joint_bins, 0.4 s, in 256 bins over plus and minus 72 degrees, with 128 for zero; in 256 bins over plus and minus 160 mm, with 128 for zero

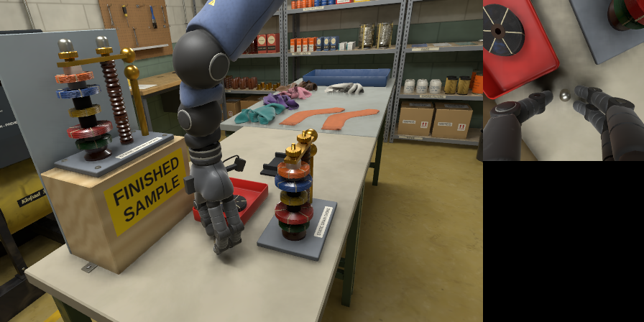R joints -48 135 18 111 -45 13 15, 684 -471 909, 0 -1 -100, -61 79 0, 36, tips 0 -30 177, 15 28 178, -15 29 178. Torso joints 704. Base. Camera 560 31 1306, 11 -91 -41, -99 -8 -8

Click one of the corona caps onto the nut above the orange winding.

126 128 128 128 129 127 128 62 128 128 128 128 128 128 128 128 128 128 128 128 128
